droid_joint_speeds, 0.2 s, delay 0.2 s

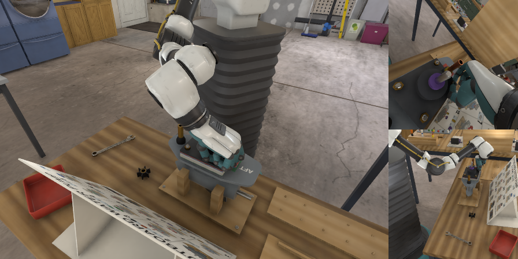R joints 29 35 75 64 -87 -58, 510 -400 192, 0 0 -100, 61 80 0, 1, tips 17 36 106, 19 60 107, 7 43 71, -10 40 63, -21 39 56. Torso joints 450. Base. Camera 796 -610 562, -71 35 -61, 44 90 1

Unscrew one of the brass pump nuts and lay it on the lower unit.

[0.39, -0.15, -0.59, -0.28, -0.32, -0.78, 1.00, -0.010, -0.054, 0.030, -0.009, 0.045, 0.026, 0.000, 0.000, 0.006, 0.001, 0.000, 0.008, -0.003, -0.006, 0.006, 0.000, 0.000, 0.000, 0.00]
